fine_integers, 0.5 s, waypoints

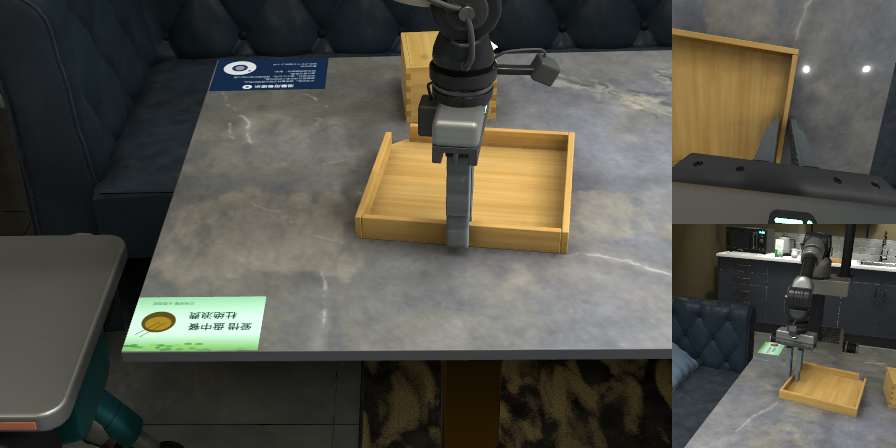R 699 14 21, -1 0 -100, -16 -99 0, 19. Camera 636 -1042 693, -6 85 -53, 100 4 -4
69929,1436,2102,31281,-2554,-83,1922

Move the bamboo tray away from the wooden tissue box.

69889,1352,3202,31278,-2554,-79,49
